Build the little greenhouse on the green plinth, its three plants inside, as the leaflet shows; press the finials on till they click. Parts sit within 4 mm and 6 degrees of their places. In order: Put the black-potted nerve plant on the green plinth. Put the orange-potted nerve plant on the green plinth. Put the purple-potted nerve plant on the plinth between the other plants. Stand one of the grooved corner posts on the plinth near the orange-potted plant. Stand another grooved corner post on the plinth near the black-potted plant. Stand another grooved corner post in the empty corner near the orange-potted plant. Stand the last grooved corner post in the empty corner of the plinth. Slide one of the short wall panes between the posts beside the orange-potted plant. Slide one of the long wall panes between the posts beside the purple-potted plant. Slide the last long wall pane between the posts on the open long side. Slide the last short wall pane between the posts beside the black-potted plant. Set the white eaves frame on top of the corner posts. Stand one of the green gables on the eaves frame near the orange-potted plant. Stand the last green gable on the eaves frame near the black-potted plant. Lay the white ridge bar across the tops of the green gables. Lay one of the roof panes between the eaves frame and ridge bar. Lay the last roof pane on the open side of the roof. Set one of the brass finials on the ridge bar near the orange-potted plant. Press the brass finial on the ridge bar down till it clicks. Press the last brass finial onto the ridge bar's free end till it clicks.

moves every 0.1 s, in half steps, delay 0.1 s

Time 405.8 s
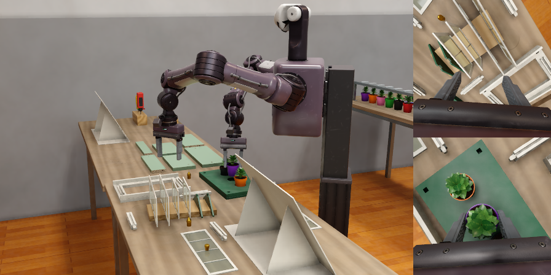C515 R526665737495594466401500515053e558564820 L463634677500600500412500547074e501543617

R503506500
R503514500
R502518499503500500500
R502520499
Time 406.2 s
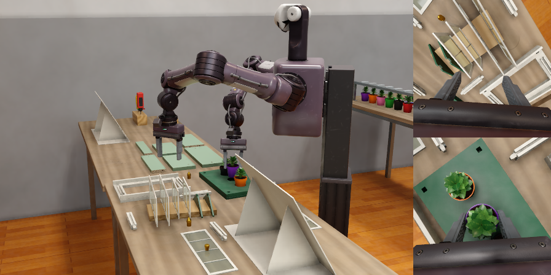C515 R526667737495594466401500515053e558565820 L463634677500600500412500547074e501543617

R502520499500500500500
R502518499e501522502
R502514499
R503510500
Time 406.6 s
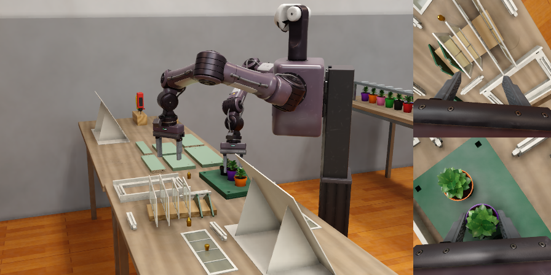C515 R526671737495594467401500515053e556569819 L463634677500600500412500547074e501543617

R503508500
R502508499
hold
hold
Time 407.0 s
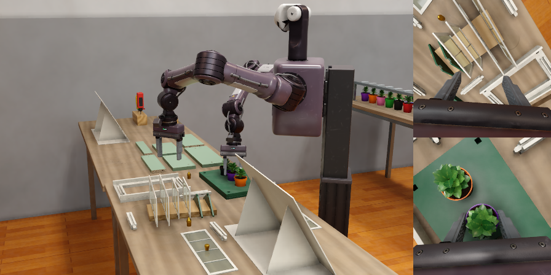C515 R526674737495594467401500515054e556570819 L463634677500600500412500547074e501543617

R503500500500500500521
hold
hold
hold
R502500499
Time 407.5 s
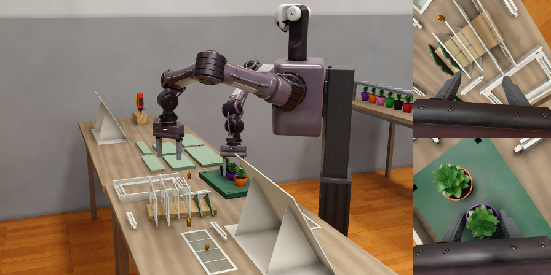C515 R526674737495594467401500515067e556570819 L463634677500600500412500547074e501543617

hold
R502496499 L500498497500500500491
R502486499 L493492488
R502472499 L485486473503498500481
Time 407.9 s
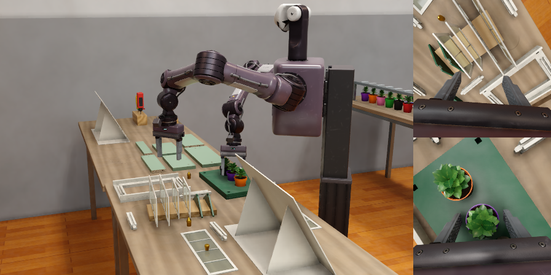C515 R526673737495594467401500515074e556570819 L462634676500600500412500547073e501543617

R502462499 L475484456508492497500
R502456499 L464484442512484493491
R502452499 L459490431518480491500
R502448499 L457496425524476492500
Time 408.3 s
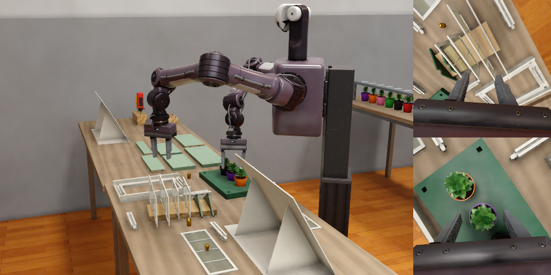C515 R526663737495594467401500515074e559566821 L454631664504599510407500538046e505545608

R502436499e511468502 L459504421524474492500
R500420500e514458502 L462510421525474494500
R500410500e518456504 L464516425525474497500
R497404500 L467524425525474497500
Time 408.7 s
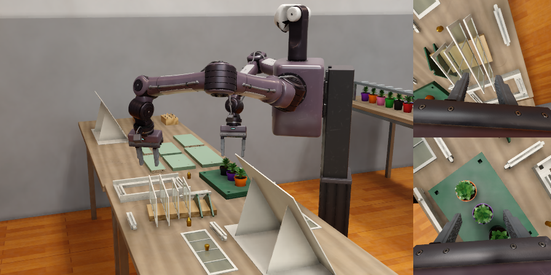C515 R526646737495594467401500515074e563557822 L444633647505595530402500518046e510551598

R497402500 L471536427525474497500
R494400499 L472542429526472498500
R494400499e516458495 L477552435526474501500
R497400500e517456493 L483560443524474502500
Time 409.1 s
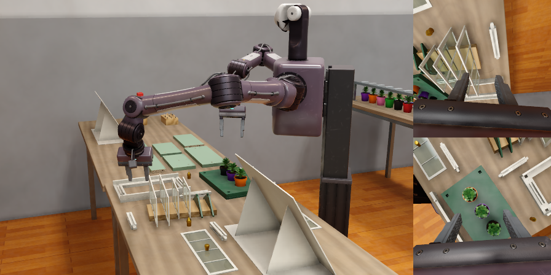C515 R524627737495594467401500515074e567551822 L438641632500588547400500500046e512557594

R497400500 L490570456525474504500
R496402501 L493576468525474504500
R496410501 L495578484524474505500
R496420501 L496576501520478507500
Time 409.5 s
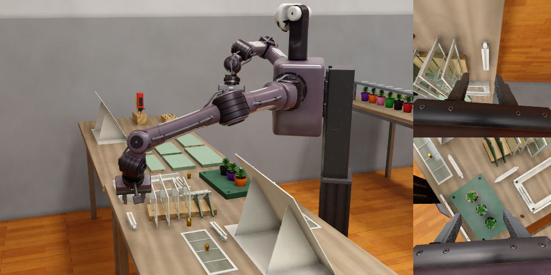C515 R523605737495594467401500515074e571542821 L435658623488578562402500481046e516569589

R497432500e502470486 L495564516515484507500
R497444500 L496552528510490503500
R497460502 L497536530
R497474502 L497522522
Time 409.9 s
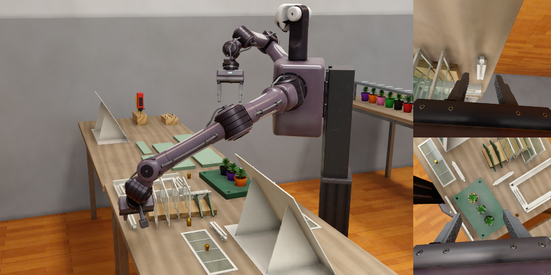C515 R522591736495594467401500515074e573536819 L434672626480571568404500471046e518579588

R501486502 L499508516
hold
hold
hold
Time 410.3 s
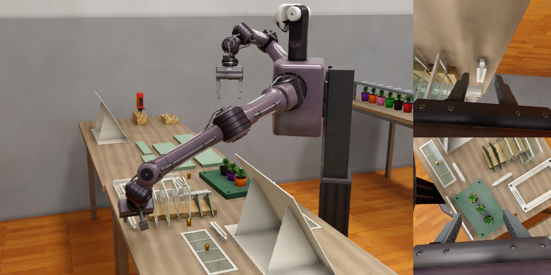C515 R521588736495594467401500514074e573535818 L434674628479571568404500470046e517581590

L501498502
hold
R502500503
R502502506
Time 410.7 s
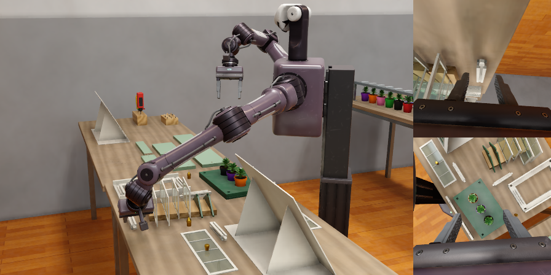C515 R521588736495594467401500514074e573535818 L433674628479571568404500470046e517581590

hold
hold
hold
L501506512
L498516521
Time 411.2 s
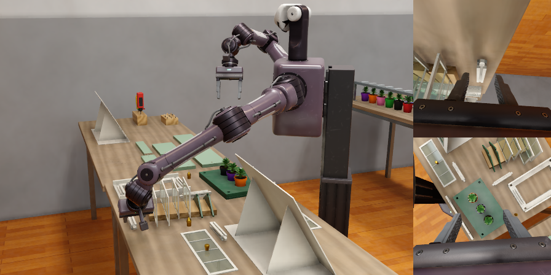C515 R521589737495594467401500514074e573535818 L433674628479571568404500471046e517581590

L498520524
L498518521
L497516520501498502500
L497516520
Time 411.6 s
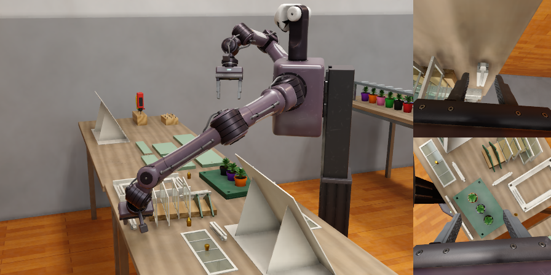C515 R521589737495594467401500514074e573535818 L432679633479571568404500470046e515585593

L499514516
L500508513
L500504507
hold
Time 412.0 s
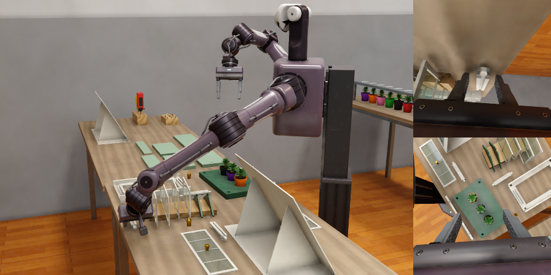C515 R521589737495594467401500514074e573535818 L431682636478570568405500470046e513587595

hold
L503498500500500500460
L503498500500500500460
L504498502500500500460
hold
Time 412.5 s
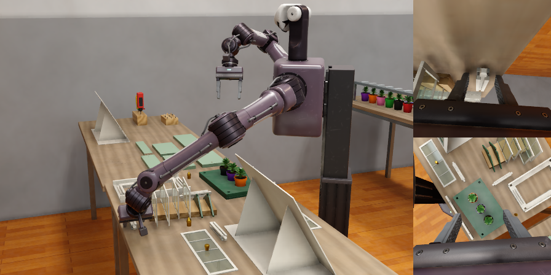C515 R521589737495594467401500514074e573535818 L431682636478570568405500470044e513587595

L503496500498500501462
hold
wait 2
L501496502
L501486502
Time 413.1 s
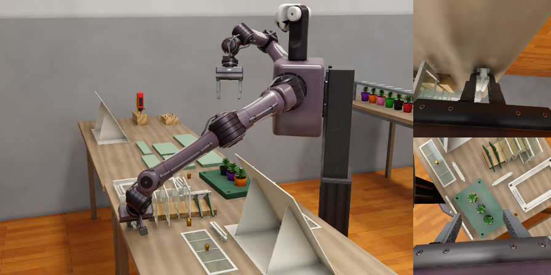C515 R521589737495594467401500514074e573535818 L431682636478570568405500470019e514587595

L504474502
L503460500
L501448504499500498500
L498432511495494496500e506458488
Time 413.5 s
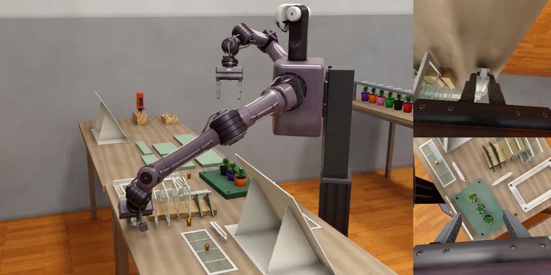C515 R521589737495594467401500514074e573535818 L431677636478571567405499470019e515584592

L494422519489486496500
R504500502 L496422525482480493500
L501430529478476491500
L507434532477474489500
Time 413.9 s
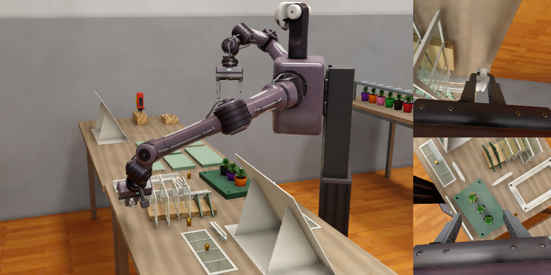C515 R521589737495594467401500514074e573534818 L430662640475577559408500461019e518574588

L513438535478474487500
L522442536479474485500
L529446539479474485500
L537452540481474484500
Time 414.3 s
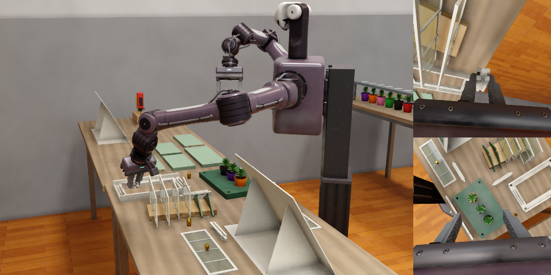C515 R521589737495594467401500514074e572534818 L433647648473589537420500440019e517567588

L541456542483474483500
L548462542481474481500
L552464541483474480500e462472543
L555468541485474479500e463462547
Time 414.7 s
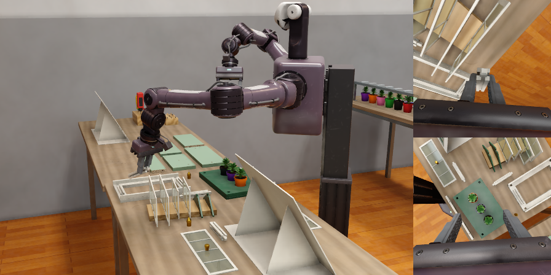C515 R521589737495594467401500514074e572534818 L441639655478595520432500427019e512564593

L560472540485474479500e463454555
L563474538485474479500e467452557
L566478538486474478500e473452555
L569482536489472476500e479454553
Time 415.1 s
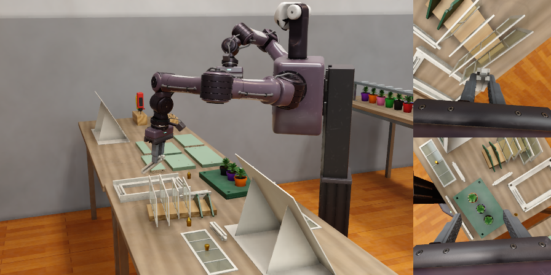C515 R521589737495594467401500514074e573534818 L454632664491599505447499415019e505554603

L569484536491472477500e484456552
L570486538491474477500e486460552
L572488537492474476500e490464550
L572492537494474475500e492470543
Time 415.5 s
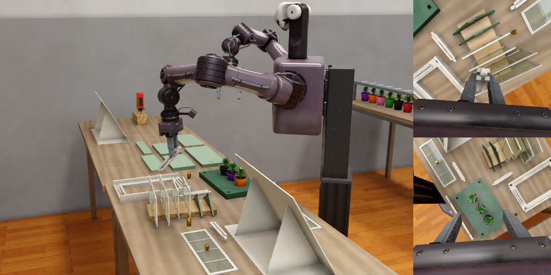C515 R521589737495594467401500514074e573534818 L469629672508600496466500406019e502544614

L573494535495474474500e494476539
L573496535497474475500e497480532
L573498535497472475500e498486524
L573502535499472476500e497492517
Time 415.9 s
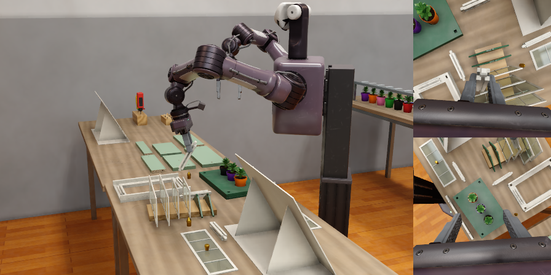C515 R521589737495594467401500514074e573534818 L485628680528596496486500401019e501538621

L573506535501474474500e495508506
L571510535503474473500e489528496
L569514536503474473500
L568520535504474475500
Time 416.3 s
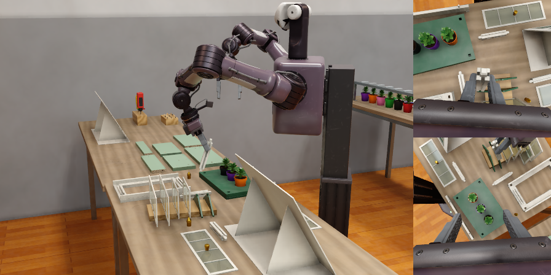C515 R522589737495594467401500514074e573534818 L503630690549587504509500400019e499542622

L565526534507472475500
L559536533508474477500
R503498498 L553546531507476480500
L536556525505482484500
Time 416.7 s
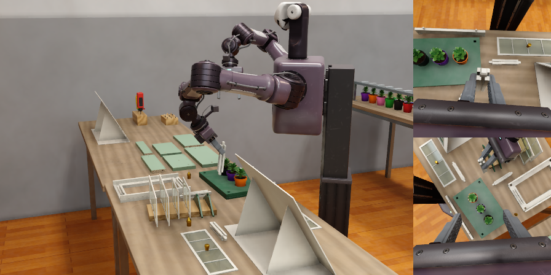C515 R521589737495594467401500514074e573534818 L515636697561577517527500404019e498552618

L519558516504488489500
L509552508
L502540503502496499500
L502528499
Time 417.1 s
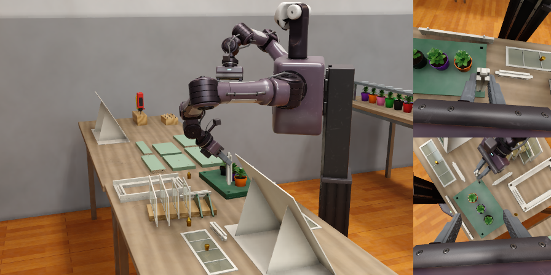C515 R521589737495594467401500514074e573534818 L520648701566571525536500407019e497563617

L503518498
L502508499
hold
L502500499
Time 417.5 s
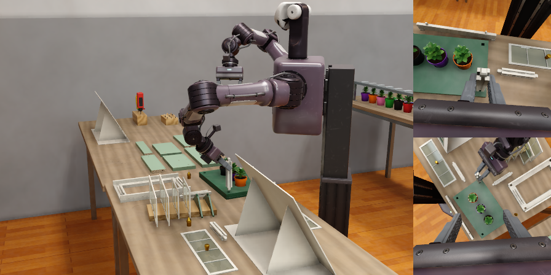C515 R522589737495594467401500514074e573534818 L520653701566571526537500407019e496566618

hold
hold
hold
L502498499
L500498497
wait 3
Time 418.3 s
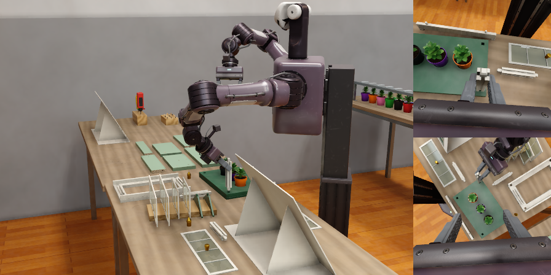C515 R521589737495594467401500514074e573534818 L520653701566571526537500407019e496566618

L503502500
L504506502500500503500
L506508501
L504508499
L502510499
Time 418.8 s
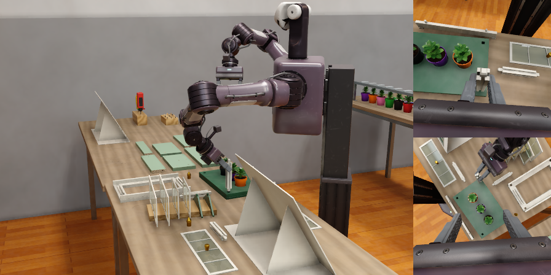C515 R521589737495594467401500514074e573534818 L520654701565572526537500407019e496567618

L502510499
L502508499
L502508499
L502510499
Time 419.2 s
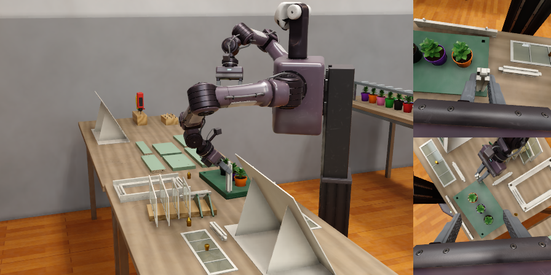C515 R521589737495594467401500514074e573534818 L520657701565571526537500407019e496568619

L502508499
L502504499
hold
hold
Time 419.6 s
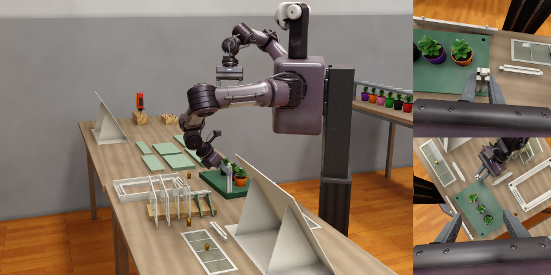C515 R522589737495594467401500514074e573534818 L520658701565571526537500407019e496569620

L502502499500500500515
hold
hold
hold
hold
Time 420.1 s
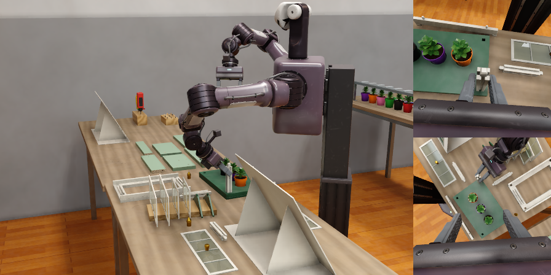C515 R521589737495594467401500514074e572534818 L520658701565571526537500407034e496569620

L503498498
L496492495
L487480492
L477472489
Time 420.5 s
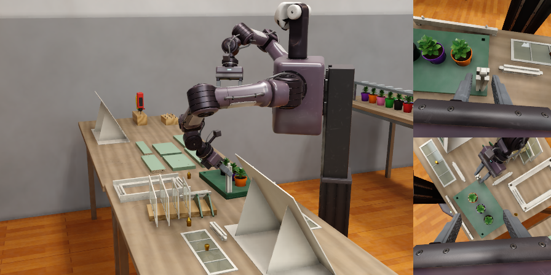C515 R522589737495594467401500514074e573534818 L520658701565571526537500407034e496568619

L473466487
L474458489
L481448491
L491442494
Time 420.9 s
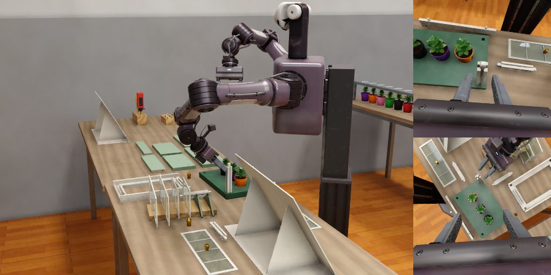C515 R521589737495594467401500514074e573534818 L513649698565571526537500407034e497562617

L504442499
L512458503
L512482503
L510504503500500500500
